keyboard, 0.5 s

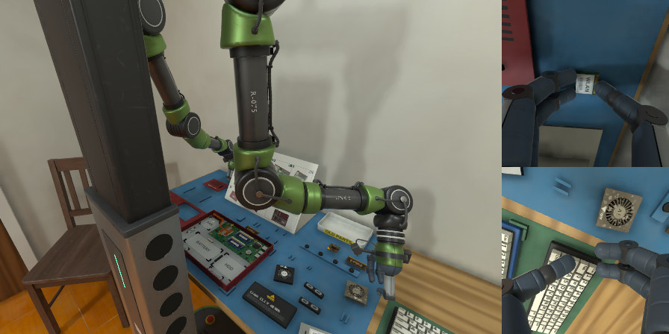R 333 546 433, 0 100 0, 20 0 98, 19, tips 0 -19 130, 12 17 131, -12 17 130. L -90 635 1211, 0 100 0, 66 0 75, 19, tips 0 19 145, 12 -18 147, -12 -18 146. Base. Camera 652, 0 41 91, 100 0 0

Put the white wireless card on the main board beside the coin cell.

L> x19 thumb 0 -6 -1 index 0 5 -1 middle 0 6 -1
